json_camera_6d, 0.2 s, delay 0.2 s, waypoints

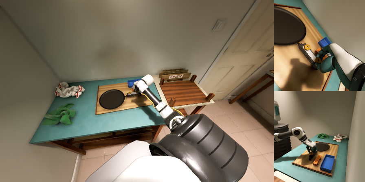R 4 2 835, 0 68 74, -54 -62 57, 17, tips 16 32 124, 23 64 125, 6 64 123, -10 42 56, -22 42 51. Base. Head -38 47. Camera 1493, 1 -67 -74
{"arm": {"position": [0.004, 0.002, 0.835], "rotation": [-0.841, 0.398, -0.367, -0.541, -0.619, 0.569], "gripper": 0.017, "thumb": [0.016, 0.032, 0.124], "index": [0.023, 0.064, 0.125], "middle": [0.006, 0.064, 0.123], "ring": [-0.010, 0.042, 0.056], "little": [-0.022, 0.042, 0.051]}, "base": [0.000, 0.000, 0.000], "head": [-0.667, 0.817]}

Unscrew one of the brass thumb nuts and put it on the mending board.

{"arm": {"position": [0.003, 0.002, 0.835], "rotation": [-0.173, 0.725, -0.666, -0.985, -0.133, 0.111], "gripper": 0.003, "thumb": [0.016, 0.045, 0.119], "index": [0.022, 0.059, 0.123], "middle": [0.006, 0.060, 0.122], "ring": [-0.010, 0.042, 0.056], "little": [-0.021, 0.041, 0.051]}, "base": [0.000, 0.000, 0.000], "head": [-0.665, 0.816]}
